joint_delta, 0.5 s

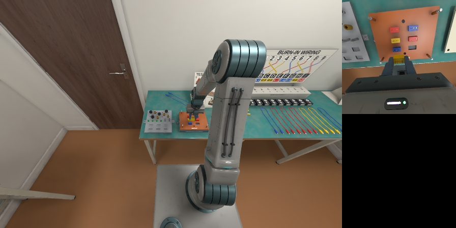R joints 5 29 3 120 -2 31 1, 488 -12 928, 0 1 -100, -1 -100 -1, 29. Torso joints 565. Base. Camera -1 149 1571, 63 -1 -78, -1 -100 0

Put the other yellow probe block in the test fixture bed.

R560577493483494439440491 B500500500
